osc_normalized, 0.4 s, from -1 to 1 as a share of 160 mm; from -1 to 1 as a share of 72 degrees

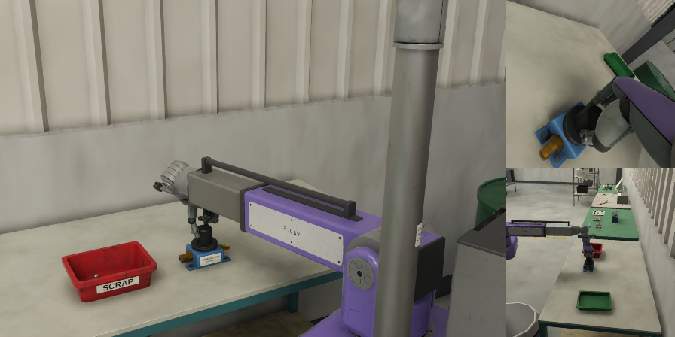R 747 -174 91, 1 0 -100, 12 -99 0, 16, tips 9 20 121, 19 70 123, 7 33 70, -8 29 64, -17 31 56. Camera -368 817 759, 65 -70 -31, -73 -68 1

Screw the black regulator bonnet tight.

[0.000, -0.001, 0.010, 0.000, 0.000, 0.000, 0.66, -0.053, -0.153, 0.042, -0.007, 0.172, 0.048, 0.000, 0.000, 0.000, 0.001, -0.002, 0.008, 0.000, 0.000, 0.000]
